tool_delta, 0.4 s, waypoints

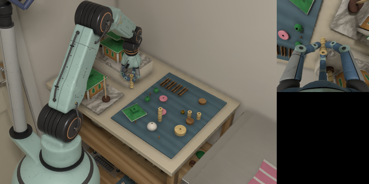R -31 1083 1287, 0 100 1, -66 -1 75, 15, tips 0 -15 146, 13 8 146, -14 8 146. Base. Camera 1180, 0 67 74, 100 0 0

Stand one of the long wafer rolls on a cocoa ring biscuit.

R544570456501501501485t500502499i497498498m503498499 B500500500
